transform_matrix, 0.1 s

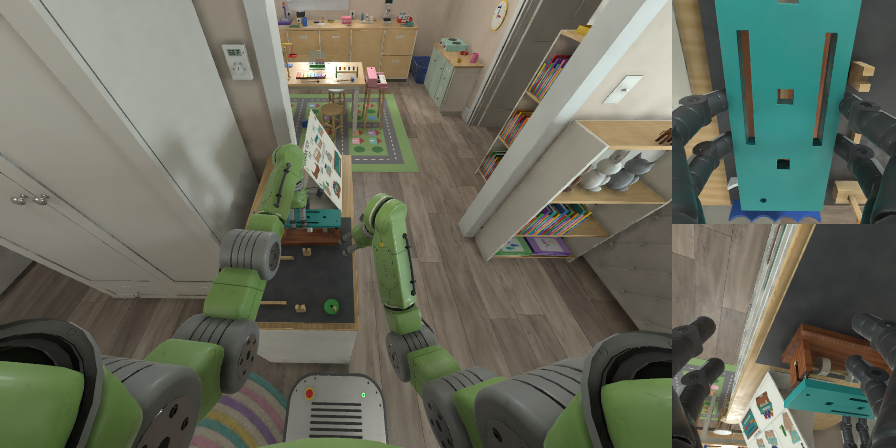R 526 -76 147, 31 13 -94, -38 93 0, 100, tips 18 -58 147, 18 58 147, -18 58 147, -18 -58 147. L 653 132 123, -1 -2 -100, -100 -1 1, 73, tips 18 45 147, 18 -44 147, -18 -44 147, -18 45 147. Base. Camera 122 -9 759, 62 2 -78, 2 -100 -1
right matrix: -0.871 -0.378 0.314 0.526 -0.354 0.926 0.133 -0.076 -0.341 0.005 -0.940 0.147; gripper: 0.100; thumb: 0.018 -0.058 0.147; index: 0.018 0.058 0.147; middle: -0.018 0.058 0.147; ring: -0.018 -0.058 0.147
left matrix: 0.009 -1.000 -0.011 0.653 -1.000 -0.009 -0.022 0.132 0.022 0.011 -1.000 0.123; gripper: 0.073; thumb: 0.018 0.045 0.147; index: 0.018 -0.044 0.147; middle: -0.018 -0.044 0.147; ring: -0.018 0.045 0.147
base: 0.000 0.000 0.000

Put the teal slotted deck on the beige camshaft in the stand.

right thumb: 0.018 -0.058 0.146
left matrix: 0.009 -1.000 -0.009 0.653 -1.000 -0.009 -0.023 0.133 0.023 0.010 -1.000 0.123; gripper: 0.059; thumb: 0.018 0.015 0.141; index: 0.018 0.002 0.134; middle: -0.018 0.002 0.134; ring: -0.018 -0.003 0.133
